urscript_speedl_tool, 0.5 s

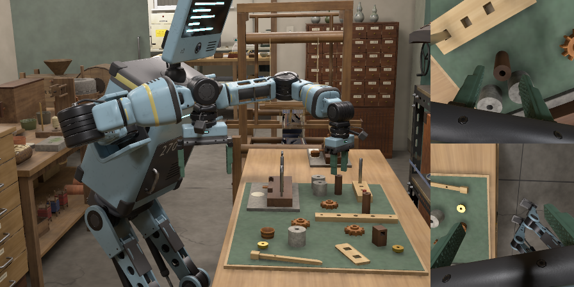R -35 407 1370, 1 100 0, -99 1 -14, 110. L 424 568 1882, 0 100 0, -74 0 -67, 49. Base. Camera 671, -1 24 97, 100 3 0

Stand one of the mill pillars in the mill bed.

speedl(in_tool([0.000, 0.000, 0.000, 0.00, 0.00, 0.00]), a=5) # right
rq_move(0) # right
speedl(in_tool([-0.001, 0.000, 0.072, 0.01, 0.00, 0.00]), a=5) # left
rq_move(142) # left
set_base([0.000, 0.000, 0.000])
